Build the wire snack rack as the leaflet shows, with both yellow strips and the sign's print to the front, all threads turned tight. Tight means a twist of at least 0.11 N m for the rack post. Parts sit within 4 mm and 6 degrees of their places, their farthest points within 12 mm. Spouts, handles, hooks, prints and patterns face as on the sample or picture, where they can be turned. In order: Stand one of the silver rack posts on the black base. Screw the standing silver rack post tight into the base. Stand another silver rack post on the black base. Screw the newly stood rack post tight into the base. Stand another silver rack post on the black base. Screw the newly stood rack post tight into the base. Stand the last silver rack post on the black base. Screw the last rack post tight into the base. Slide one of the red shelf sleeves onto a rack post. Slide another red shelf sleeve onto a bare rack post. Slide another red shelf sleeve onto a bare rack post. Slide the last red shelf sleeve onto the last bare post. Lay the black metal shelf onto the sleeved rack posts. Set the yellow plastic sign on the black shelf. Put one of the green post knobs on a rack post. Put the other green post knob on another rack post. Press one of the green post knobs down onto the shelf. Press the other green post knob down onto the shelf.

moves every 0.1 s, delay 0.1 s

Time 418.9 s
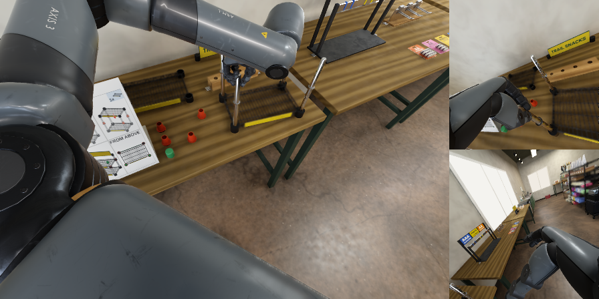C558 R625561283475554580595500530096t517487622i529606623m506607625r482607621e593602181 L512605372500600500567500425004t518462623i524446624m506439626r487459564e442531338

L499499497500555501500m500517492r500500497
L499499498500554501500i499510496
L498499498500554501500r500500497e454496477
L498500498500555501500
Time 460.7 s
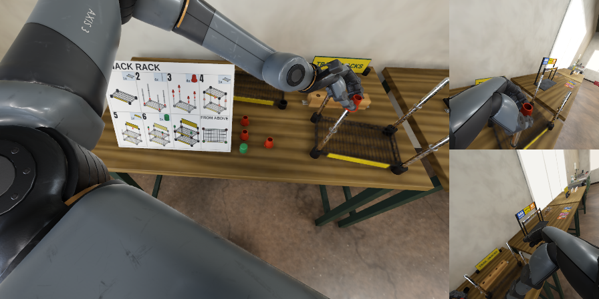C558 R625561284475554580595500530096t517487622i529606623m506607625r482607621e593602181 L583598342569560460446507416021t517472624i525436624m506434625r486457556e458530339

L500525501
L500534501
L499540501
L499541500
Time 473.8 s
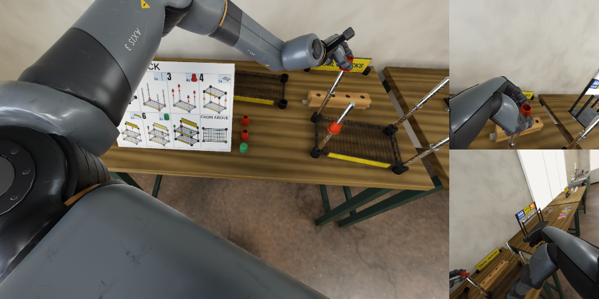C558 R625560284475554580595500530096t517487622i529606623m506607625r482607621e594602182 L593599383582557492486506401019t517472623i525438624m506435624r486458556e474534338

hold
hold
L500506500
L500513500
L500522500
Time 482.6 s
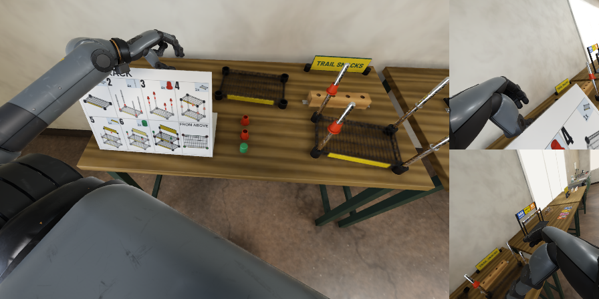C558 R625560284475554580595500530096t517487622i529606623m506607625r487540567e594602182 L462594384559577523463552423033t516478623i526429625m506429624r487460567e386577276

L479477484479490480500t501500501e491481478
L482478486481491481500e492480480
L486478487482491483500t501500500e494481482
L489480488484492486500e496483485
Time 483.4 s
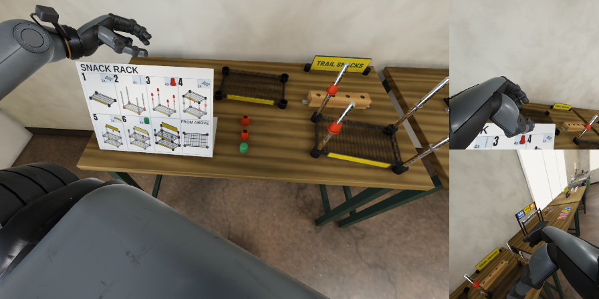C558 R625560284475554580595500530096t517487622i529606623m506607625r487540567e594602182 L448573372588547509505509401033t517478624i526429625m506429624r487460567e380560258

L497492496494497494500e500493496
L498495497496498496500e500495497
L499497498
L500499499499500499500
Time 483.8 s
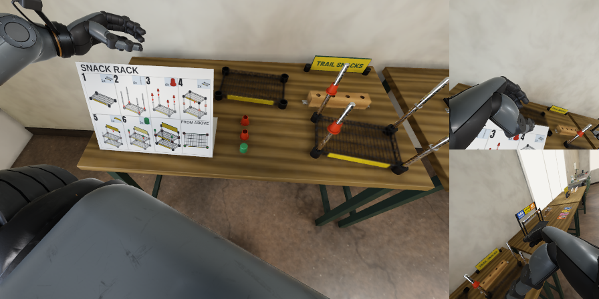C558 R625560284475554580595500530096t517487622i529606623m506607625r487540567e594602182 L447570370591541509509501400033t517478624i526429625m506429624r487460567e380559257

L500500500
hold
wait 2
R499500501t500501500
R492502506500499500500t500506502i499494501m500494500
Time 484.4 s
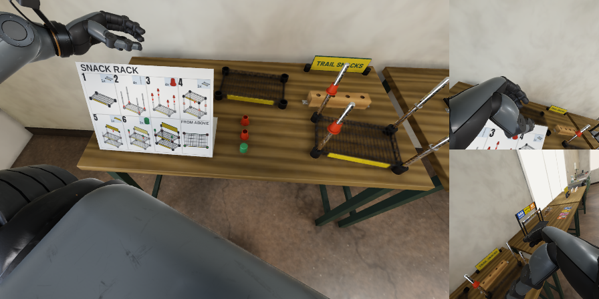C558 R625560284475554580595500530096t517487622i529606623m506607625r487540567e594602182 L447570370591541508509500400033t517478624i526429625m506429624r487460567e380559257

R483503513500497500500t500511502i499489501m500488500
R473505522500495500500t500514501i499489501m500488500
R465506528499494500500t500511500i499488500m500488500e508500513
R461507531499493500500t500509499i499488500m500488500e510500517
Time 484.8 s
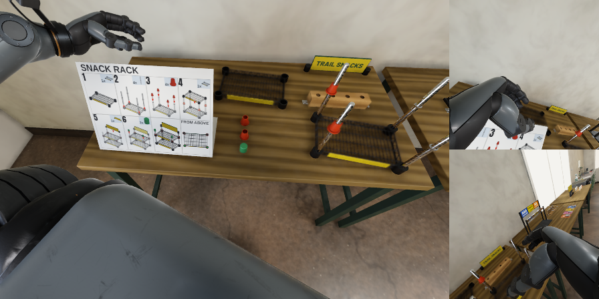C558 R618562289472554579594500534081t517498624i528595625m506596625r487540567e595602183 L447570370591541508509500400033t517478624i526429625m506429624r487460567e380559257

R460508532500493500500t500511500i499489500m500488500e511499518
R460508532500493499500t500503500i500495500e512498521
R460507531500493499500t500512500i500496500r500500499e512498525
R460507531500493500500t500501500i500498500m500498500r500499500e511498528
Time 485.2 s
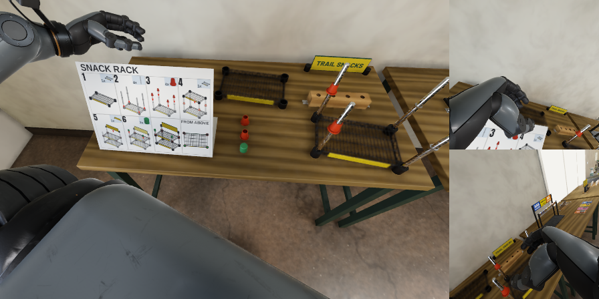C558 R601565303464555575590500543057t517509624i527583625m506583625r487540567e600601191 L447570370591541508509500400033t517478624i526429625m506429624r487460567e380559256

R460507532500493500500t500503500i500496500m500496500r500500501e510498532
R460507532499493500500t500507499i500495499m500495499r500500499e508499535
R460507532499492500500t501522496i499489498m500489497r500500497e505499537
R460507532500492500500t500501500i500499500m500499500r500501500e502500538
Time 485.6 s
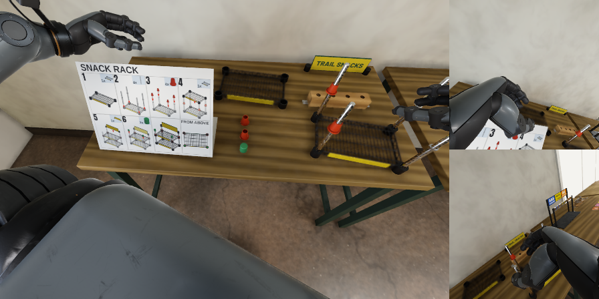C558 R581569318455556570584500554043t517517623i526577624m506577624r487540566e605600209 L447570370591541508509500400033t517478624i526429625m506429624r487460567e380559256

R459508532500493500500i500503501m500503501r500500501e499501539
R460508532500493500500e495501539
R460507531500493500500e492501539
R460507532500493500500e489501539
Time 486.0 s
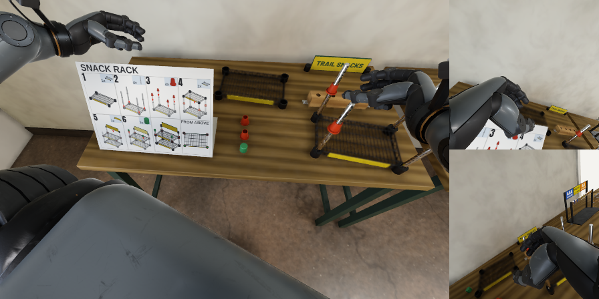C558 R565572330449556565579500562044t517517623i526577625m506577624r487540566e604600222 L447570370591541508509500400033t517478624i526429625m506429624r487460567e380559256

R460509532500493500500e487500537
R463516530500492500500e486502527
R468526527499492500500e486505517
R478537520500492500500e488509502
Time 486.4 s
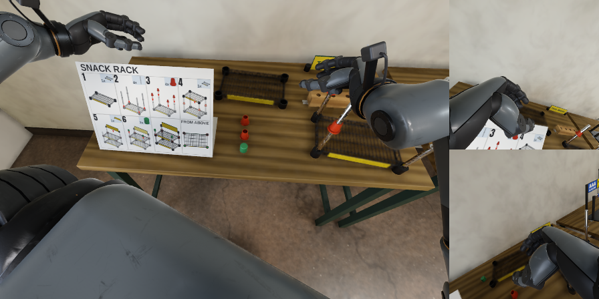C558 R548577344442556559571500570045t517516624i526578625m506578624r487540566e599601236 L447570370591541508509500400033t517478624i526429625m506429624r487460567e380559256

R486546514500492500500e493511491
R492551510500492500500e495510487
R494551508500493500500e496508487
R494552508500493500500e497506490
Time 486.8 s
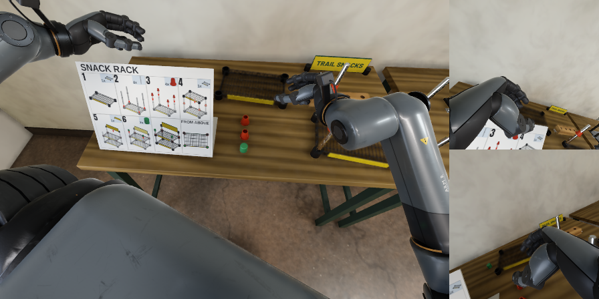C558 R539598351435557551561500579045t517516624i526578625m506578624r487540566e595605234 L447570370591541508509500400033t517478624i526429625m506429624r487460567e380559257

R493552509500493500500e497504494
R494552509500493500500e498502498
R494550508500493500500e499500503
R494550508499493500500e500498508
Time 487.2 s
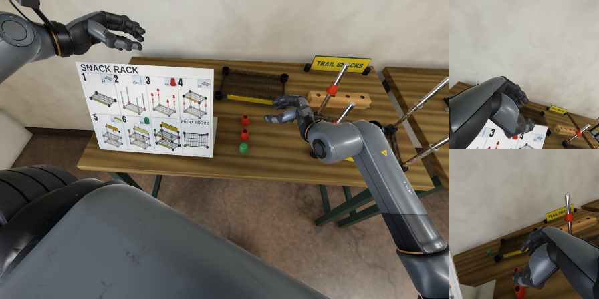C558 R536618354431557544554500584045t517516624i526578625m506578624r487540566e594606233 L447570370591541508509500400033t517478624i526429625m506429624r487460567e380559256

R492551508499493500500
R492548508500493500500
R494544507500494499500
R497532506500496499500
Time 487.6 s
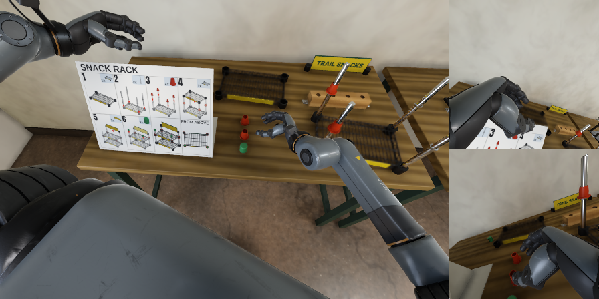C558 R532642357426558535543500590045t517516624i526578625m506578624r487540566e595602241 L447570370591541508509500400033t517478624i526429625m506429624r487460567e380559256

R498520504500497500500
R499510502
R501504500
R500501499
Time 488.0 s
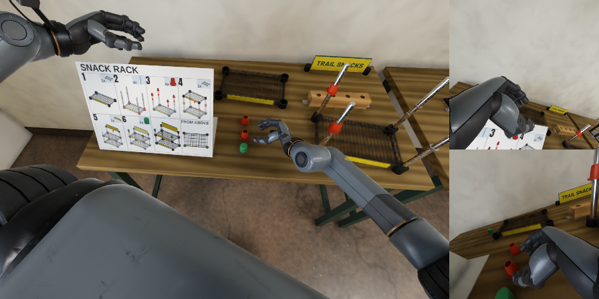C558 R531650359425558532540500592045t517516624i526578625m506578624r487540566e596599245 L447570370591541508509500400033t517478624i526429625m506429624r487460567e380559256

R500500500
hold
hold
R493504504
R485509508
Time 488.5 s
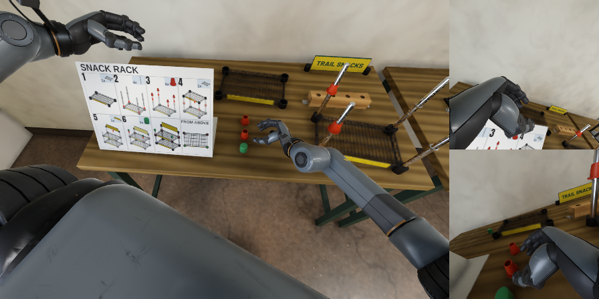C558 R531650359425558532540500592045t517516624i526578625m506578624r487540566e595599246 L447570370591541508509500400033t517478624i526429625m506429624r487460567e380559257

R480513511
R479515511
R482513509
R487510506
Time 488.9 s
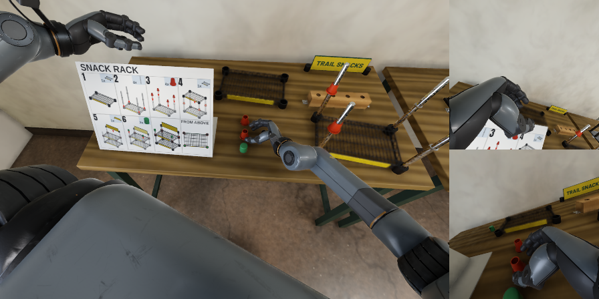C558 R523656363425558532539500592045t517516624i526578625m506578624r487540566e588600253 L447570370591541508509500400033t517478624i526429625m506429624r487460567e380559256

R495506503
R499502501
hold
Rt500504500i500497500m500498500
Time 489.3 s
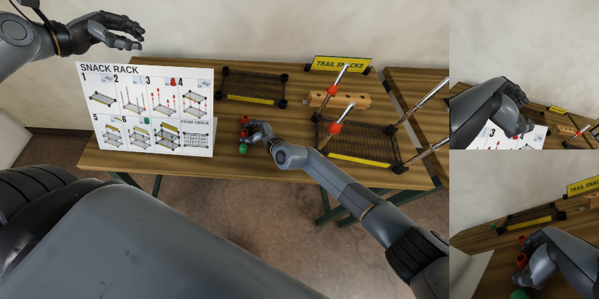C558 R520658365425558532540500592045t517516624i526578625m506578624r487540566e586600255 L447570370591541508509500400033t517478624i526429625m506429624r487460567e380559257

Rt500506500i500495500m500495500
Ri499494500
Rt500504500i499494500m500495500
Rt500504500i499494500m500495500
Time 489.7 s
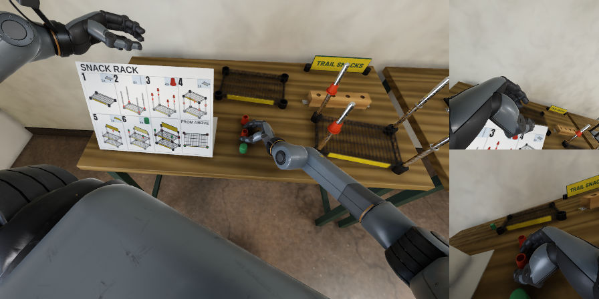C558 R520658365425558532540500592034t517522624i526571625m506573624r487540566e586600255 L447570370591541508509500400033t517478624i526429625m506429624r487460567e380559257

Ri499494500m500495500
Rt500504500i499494500m500495500
Rt500504500i499494500m500495500
Rt500504500i499494500m500495500
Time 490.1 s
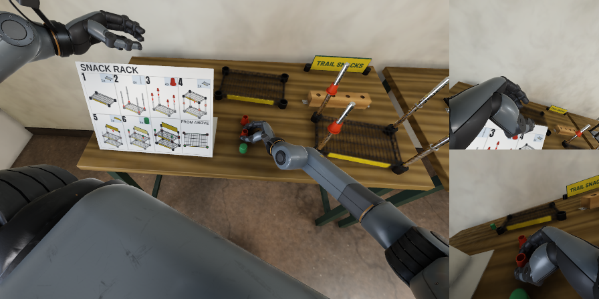C558 R520658365425558532540500592024t517526624i525564625m506568625r487540566e586600255 L447570370591541508509500400033t517478624i526429625m506429624r487460567e380559257

Rt500499500i499494500m500501500
Rt500502499i500498499m500499499
Rt500508498i500497498m500497498r500500499
Rt501514497i500496498m500494498r500500497
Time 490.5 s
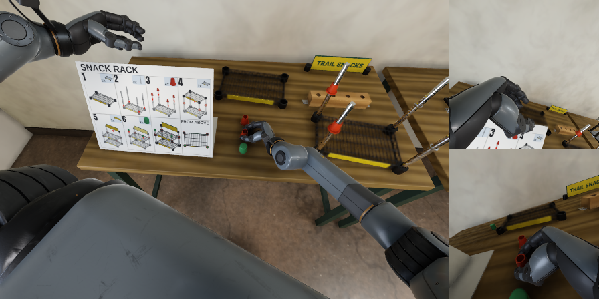C558 R520658364425558532540500592022t517526623i525561625m506567624r487540566e586600255 L447570370591541508509500400033t517478624i526429625m506429624r487460567e380559257

Rt501510498m500496499
Rr500500497
Rr500500497
Rr500500497
hold
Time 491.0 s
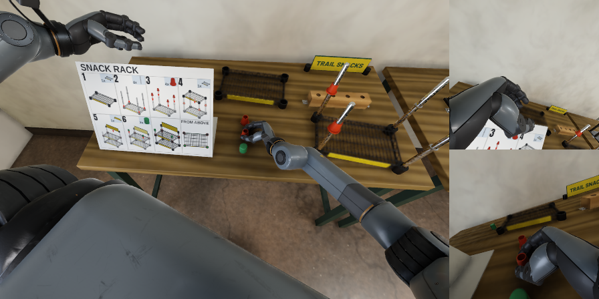C558 R520658365425558532540500592020t517528623i525562625m506566624r487540562e586600255 L447570370591541508509500400033t517478624i526429625m506429624r487460567e380559257

Rt501509498i500494498m500496499r500500497
R499498500t501511497i499493498m500495499
R499490499t501512497r500501498e496511489
R501479498t501508498i500495498m500497499r500501498e496514482
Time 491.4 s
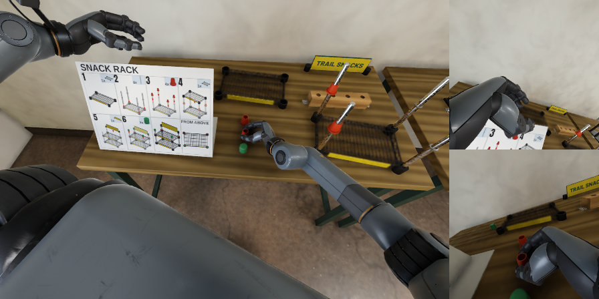C558 R520656364425558532540500592017t517529623i525561624m506565624r487541558e585602253 L447570370591541508509500400033t517478624i526429625m506429624r487460567e380559256

R509468492500501500500i500496499e503514475
R518462485500502500500r500501499e511511470
R527463478500503500500i500495499m500496499r500502499
R532466474501504500500t501508498i500494498m500495498
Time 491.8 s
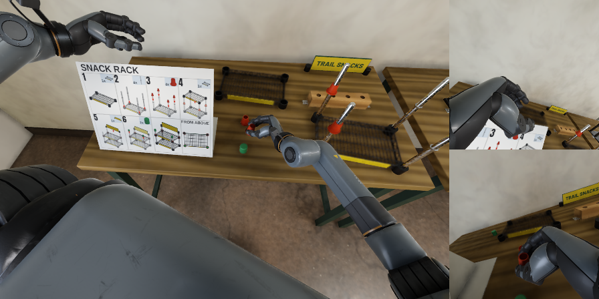C558 R528642359426558534542500591018t517529623i525561625m506566624r487542557e589607240 L447570370591541508509500400033t517478624i526429625m506429624r487460567e380559257

R533469472500504500500t501510498i499493498
R533469471500504501500m500495498
R532469471500504501500t501511497m500494498
R532469471500503500500e519490467
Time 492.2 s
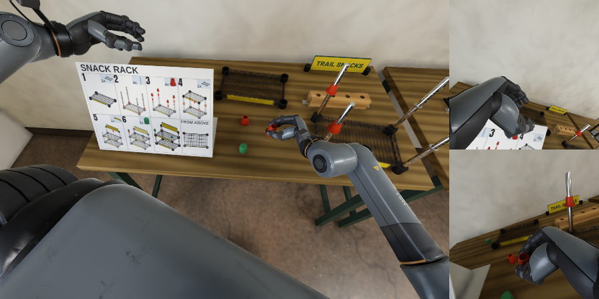C558 R542628347429558540549500587017t517529623i525560625m506565624r486543556e598605225 L447570370591541508509500400033t517478624i526429625m506429624r487460567e380559257

R533468472500503500500
R533469472500504501500
R532469472500504501500
R532469471500503501500
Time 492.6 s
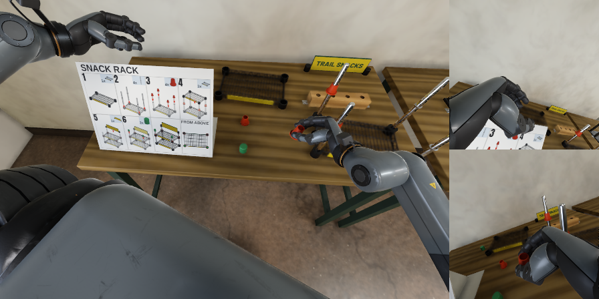C558 R555617336432558544554500584017t517529623i525560625m506565624r486543556e604601214 L447570370591541508509500400033t517478624i526429625m506429624r487460567e380559257

R532469471500503501500
R533469472500504501500e513473466
R533469472500504501500e510472465
R534469472500504501500e508468465
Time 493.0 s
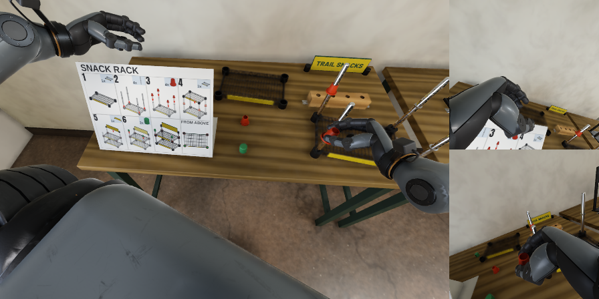C558 R571602322435558548559500580017t517529623i525560625m506565624r486543556e612587195 L447570370591541508509500400033t517478624i526429625m506429624r487460567e380559257

R537471475500505500500e505468466
R540475479500506501500
R545483486501508501500
R551490493501510501500
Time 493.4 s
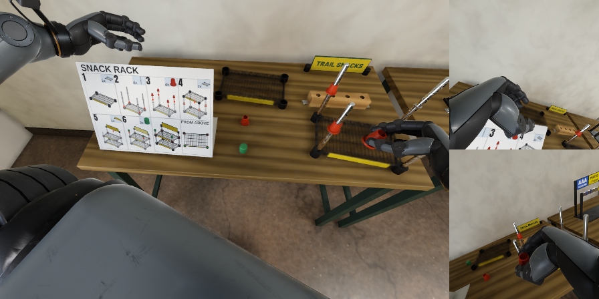C558 R586592314438558553565500576017t517529623i525560625m506565624r486543556e613577184 L447570370591541508509500400033t517478624i526429625m506429624r487460567e380559257

R553495497500511501500
R553498499500511500500
R552499499500511500500t500509498
R553498499500511500500t500506499i500495499m500496499
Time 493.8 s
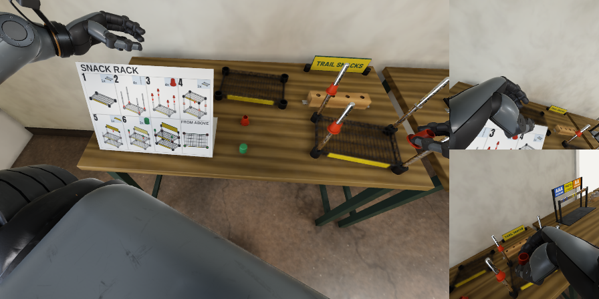C558 R611590312449558563578500563017t517529623i525560625m506565624r486543556e612573179 L447570370591541508509500400033t517478624i526429625m506429624r487460567e380559256

R553498499500511500500
R552498500501512500500
R552498500501512500500t501509498m500496498
R552498500500511500500t501510498i500495498m500495498
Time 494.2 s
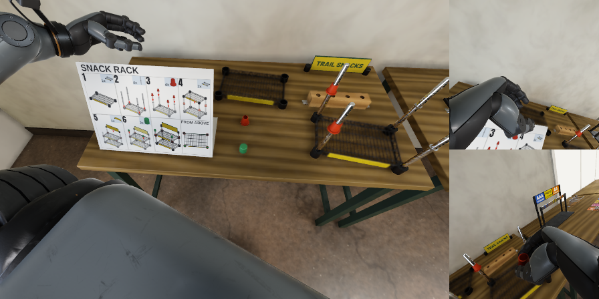C558 R632589312458558570586500551018t517528623i525560625m506565625r486543556e613572180 L447570370591541508509500400033t517478624i526429625m506429624r487460567e380559257

R550499499500511500500t501509498m500496498
R545499499500510500500t501510498m500495498
R533499500500508500500t501508498m500496498e504501509
R521499500500505499500t501509497m500495498
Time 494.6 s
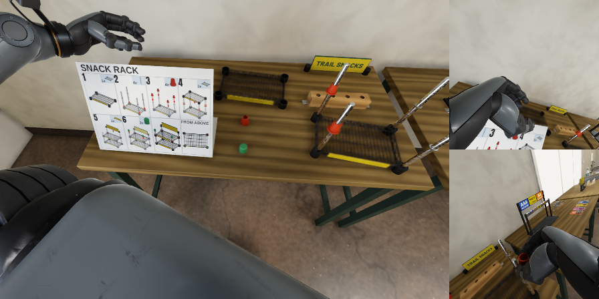C558 R654588312470557576593501537017t517529623i525560624m506565624r486543556e615572184 L447570370591541508509500400033t517478624i526429625m506429624r487460567e379559257

R511500500500503499500t500508498m500496499
R504499500i500496499
Rt500507499
hold
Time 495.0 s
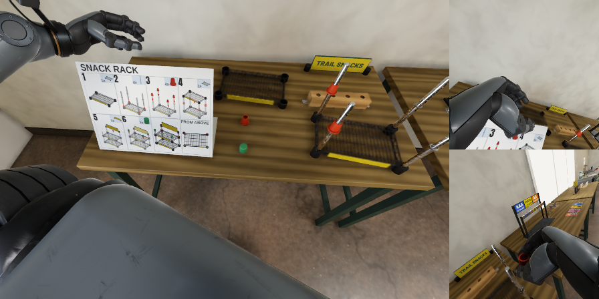C558 R657588312472558577594500534017t517529623i525560625m506565625r486543556e615572185 L447570370591541508509500400033t517478624i526429625m506429624r487460567e380559257

hold
hold
R497501508498500498500
R494501516497500496500
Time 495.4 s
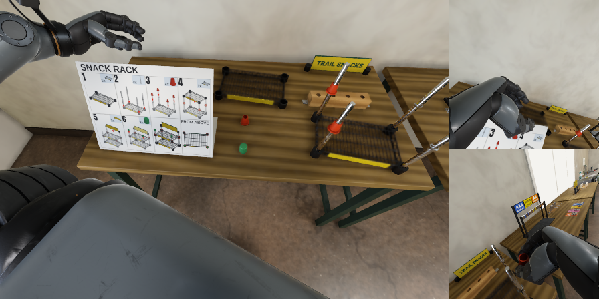C558 R657589313473559576594499534018t516528623i525560625m506565625r486543556e616571186 L447570370591541508509500400033t517478624i526429625m506429624r487460567e380559257

R492501522497500495500
R491502524496500495500
R491502524496500495500
R491502522496500495500t502508498
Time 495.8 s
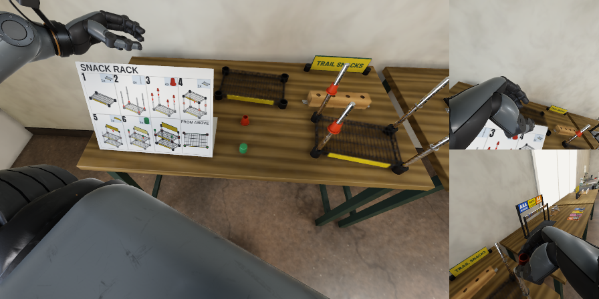C558 R654589322477564573594495535018t516528623i525560625m506565625r486543556e618570192 L447570370591541508509500400033t517478624i526429625m506429624r487460567e380559256

R494506515497501496500
R496510509
R498511503
R500509500
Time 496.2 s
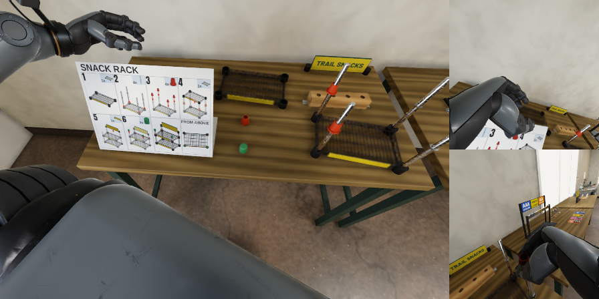C558 R651593327480567571594492534017t518529623i525560625m506565625r486543556e620572199 L447570370591541508509500400033t517478624i526429625m506429624r487460567e380559256

hold
R500502500
hold
hold
R500506500
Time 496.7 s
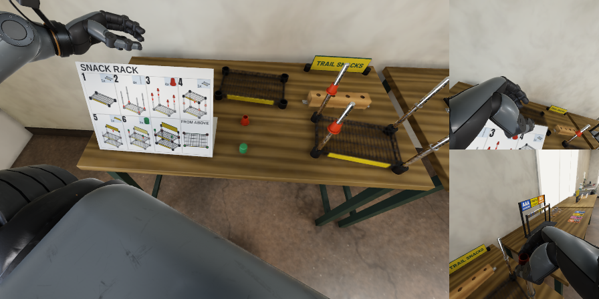C558 R652595327480567571594492534017t518529623i525560625m506565625r486543556e619573199 L447570370591541508509500400033t517478624i526429625m506429624r487460567e380559256

R499514500
R499525500
R500533501
R500539501t500507498m500496498e493518502
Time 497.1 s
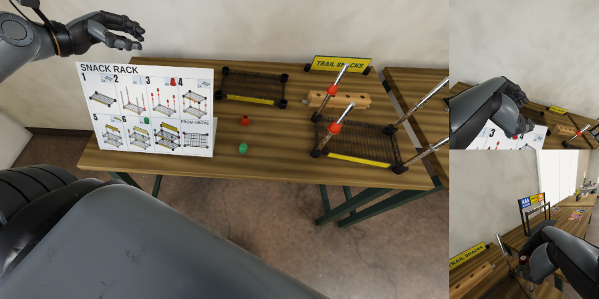C558 R651605328480567571594492534017t518529623i525560625m506565625r486543556e618576199 L447570370591541508509500400033t517478624i526429625m506429624r487460567e380559257

R501540500e492519503
R500533500e494515503
R500524500e496510502
R500512500e498505501
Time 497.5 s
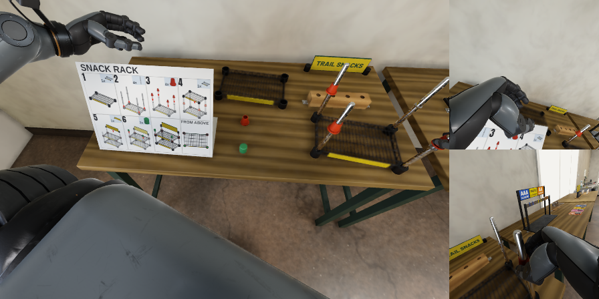C558 R651618328480567571594492534017t517528623i525560625m506565624r486543556e616582200 L447570370591541508509500400033t517478624i526429625m506429624r487460567e380559257

Re499501501
hold
hold
R500500500 L504504504499502506500t500503500i500497500m500497500e499496509
